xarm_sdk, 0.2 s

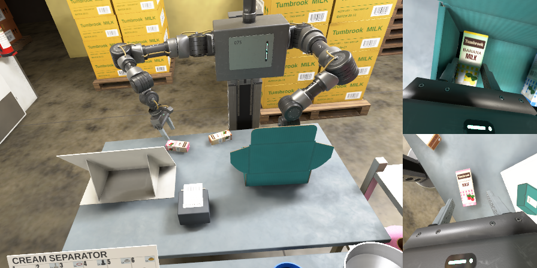R 373 -428 897, 7 30 -95, 98 -22 0, 75. L 568 137 811, 34 11 -93, 0 -99 -11, 52. Base. Camera 1363 -185 1685, -77 -7 -63, -1 100 -9
right.set_servo_cartesian([372.8, -428.3, 897.3, 179.9, -18.0, 77.3])
right.set_gripper_position(579)
left.set_servo_cartesian([567.8, 136.6, 810.9, -173.2, -19.7, -2.3])
left.set_gripper_position(403)
base.move(0.0, 0.0, 0.0)

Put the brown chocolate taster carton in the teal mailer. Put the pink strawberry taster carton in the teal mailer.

right.set_servo_cartesian([372.7, -428.5, 897.2, 179.9, -18.1, 77.3])
left.set_servo_cartesian([564.3, 136.4, 846.8, -173.0, -19.8, -2.4])
